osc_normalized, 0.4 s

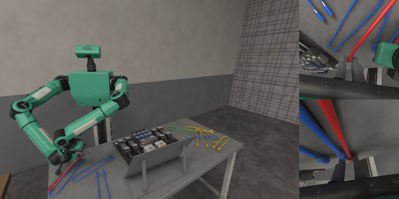R 438 -31 17, -76 18 -63, -23 -97 0, 19. L 527 58 117, -44 34 -83, -33 -92 -21, 13. Base. Camera 1312 412 706, -96 7 -29, 7 100 1

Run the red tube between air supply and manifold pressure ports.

[0.000, 0.000, 0.000, 0.000, 0.000, 0.000, 1.00, 0.000, 0.000, 0.000, 0.000, 0.000, 0.000, 1.00, 0.000, 0.000, 0.000]
